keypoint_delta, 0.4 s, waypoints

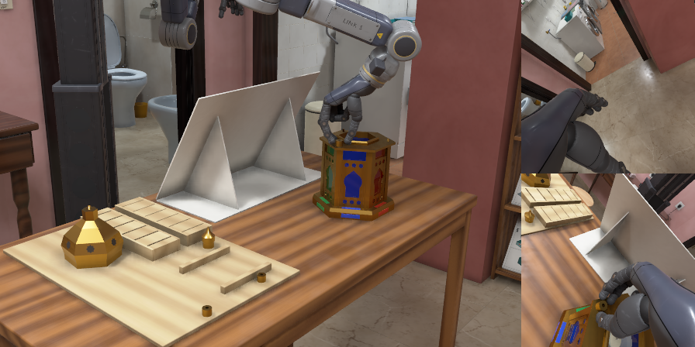R 172 376 1317, 0 100 0, -93 0 36, 17, tips 15 31 125, 24 63 125, 7 63 125, -10 41 66, -21 39 59. L -96 199 2169, 0 100 0, -48 0 -88, 96, tips 15 12 123, 21 -106 124, 4 -106 125, -13 -107 122, -28 -104 102. Base. Camera 553, 0 33 94, 100 -1 0

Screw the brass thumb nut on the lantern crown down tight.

R499501499497500502505500496t500500500i500500500m500500500r500500500l501499499 L500499499 B500500500
